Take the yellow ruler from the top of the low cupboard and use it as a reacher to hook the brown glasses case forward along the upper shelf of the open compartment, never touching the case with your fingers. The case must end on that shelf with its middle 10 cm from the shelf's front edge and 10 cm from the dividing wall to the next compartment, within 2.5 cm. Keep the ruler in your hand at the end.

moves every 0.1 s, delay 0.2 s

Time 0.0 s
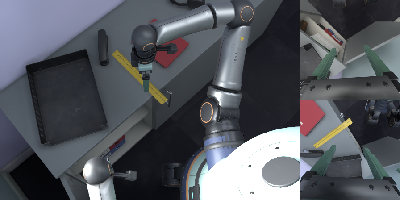C568 R497728356501600500508500400080e562676382 L468749274500600500507500400080e490699207

hold
R495504501501501503500
R487510503502502508500
R478516504503504512500
R471521505505505515500
R468524506506506517500
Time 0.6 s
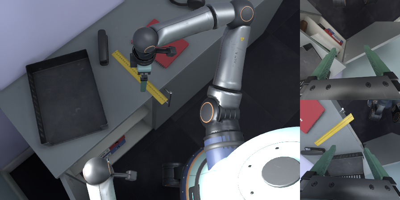C568 R493731357493600502506502400080e563677382 L468749274500600500507500400080e490699207

R468523506506507517500
R467522506506507518500
R467522506506506518500
R469520506505506518500
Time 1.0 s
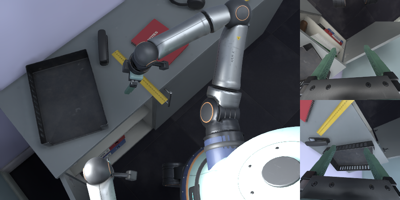C568 R479742360469594512494511401080e561679384 L468749274500600500507500400080e490699207

R470519506505506518500
R473518506506506517500
R475518505506506517500
R478516505505506518500
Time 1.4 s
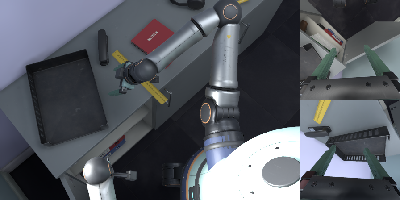C568 R465751362447582524481516403080e555680385 L468749274500600500507500400080e490699207

R481514505505506519500
R485512505505506518500
R489511504506506518500
R494510502506506518500
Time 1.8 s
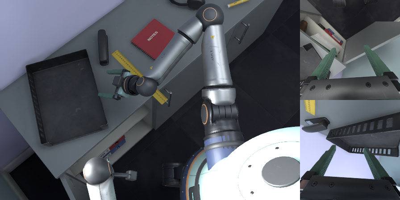C568 R457757364432566533470516406080e545692390 L468749274500600500507500400080e490699207

R499508501506506518500
R504506499506506518500
R510505496507507517500
R518504492507508517500
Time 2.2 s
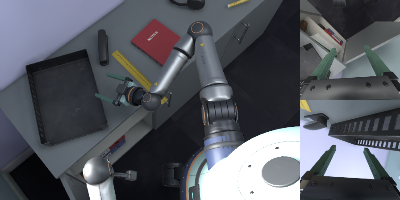C568 R454762365421543544457513411080e542719394 L468749274500600500507500400080e490699207

R524503490506507517500
R532506489506508516500
R542508489506509516500
R548510491505509514500e534535480
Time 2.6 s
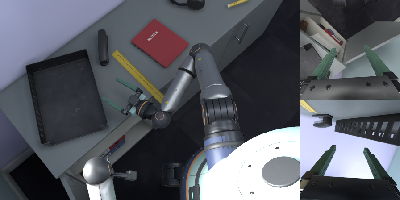C568 R461764363419518556444508417080e547745389 L468749274500600500507500400080e490699207

R551513496504508510500e547526479
R551518502501507505500e553513482
R549521507499506501500e554499486
R544523511496504497500e549488490
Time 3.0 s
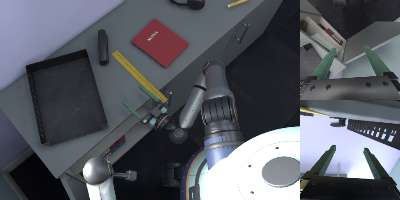C568 R482769359426499567433502426080e562760380 L468749274500600500507500400080e490699207

R537525514494503495500e534479500
R528523513494502494500e517479506
R520518510495501495500e508483507
R512512507497501497500e503490505
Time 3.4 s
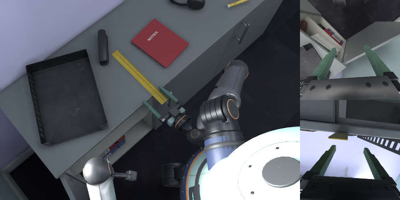C568 R502781365431507572428500431080e581756377 L468749274500600500507500400080e490699207

R505505503
hold
hold
R499501500500500500480
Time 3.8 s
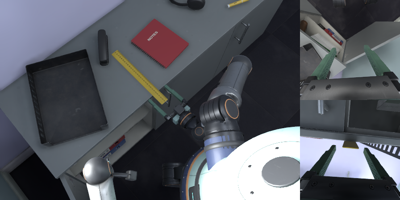C568 R507785367432512572427500431080e584751379 L468749274500600500507500400080e490699207

R499505501498500499500
R499510502497500498470
R499512502498500497500
R499511502498500498500
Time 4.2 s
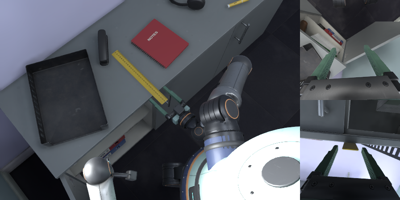C568 R507786367432514572427500431063e584751379 L468749274500600500507500400080e490699207

R499506501
hold
R500500500500500499500
R500500500500500499460
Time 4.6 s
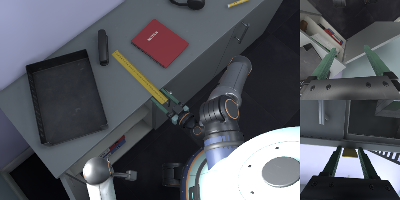C568 R506790368432517572427500431047e583751379 L468749274500600500507500400080e490699207

R500500500500500500460
R500500500500500500460
R500500500500500500462
hold
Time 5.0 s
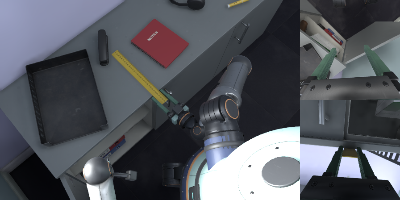C568 R506790368432517572427500431035e583751379 L468749274500600500507500400080e490699207

hold
R500499500
R501496499501500502500
R501491499503500503500
R503487496506500505500
R505484494508500507500
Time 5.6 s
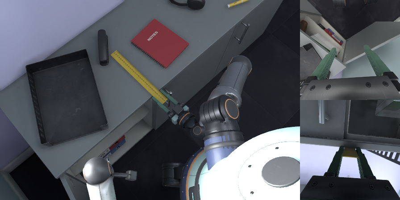C568 R506790368432517572427500431034e584751379 L468749274500600500507500400080e490699207

R504489496506500505500
R501496499502500502500
hold
R500500500
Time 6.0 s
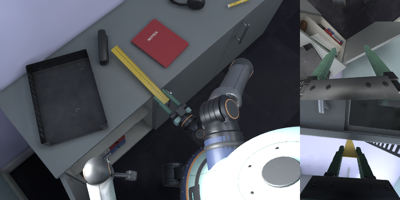C568 R508784366432505573427500431034e585753377 L468749274500600500507500400080e490699207

hold
R501497498501496503500
R503494495503492506500
R505494492505488508500
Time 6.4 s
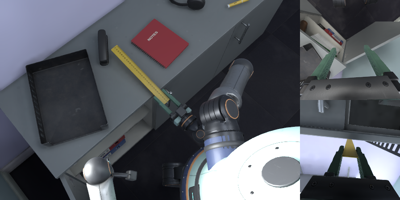C568 R508783366431504572428500431034e585753377 L468749274500600500507500400080e490699207

R506495490505486510500
R507501486503485510500
R510507481503484509500
R516513476502483508500
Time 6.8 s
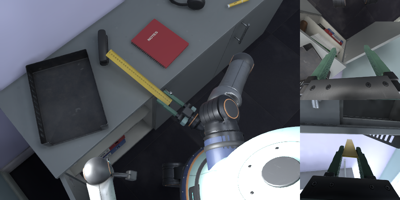C568 R510781362419489558442496419034e585748380 L468749274500600500507500400080e490699207

R522517472500482506500
R529519469499481504500
R535520467498482502500
R538521467497483499500
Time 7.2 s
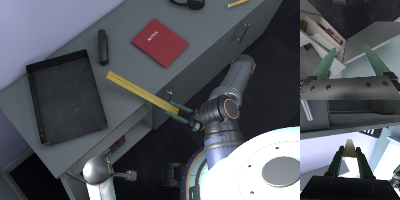C568 R518787351409479534466492406034e586749379 L468749274500600500507500400080e490699207

R540523467497483497500
R539526469497484494500
R536529471496486490500
R525534481494491487500
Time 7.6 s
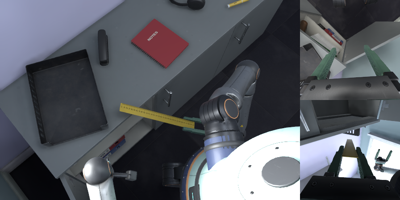C568 R535797337402481510492489401034e590751375 L468749274500600500507500400080e490699207

R511536493493496485500
R494533506491503485500
R479526516490508487500
R471519521490511490500
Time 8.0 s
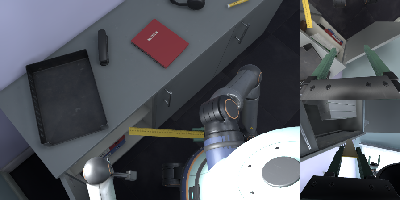C568 R544810330400499500501481402034e593754371 L468749274500600500507500400080e490699207

R468514523490513491500
R466510523489514493500
R466508522489515494500
R468505520489515495500
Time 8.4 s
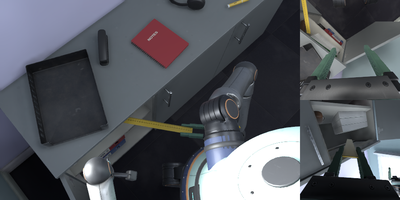C568 R531820340403519516478466409034e589754374 L468749274500600500507500400080e490699207

R470503519489515496500
R471502517489514497500
R472501516488514497500
R475499514488514498500
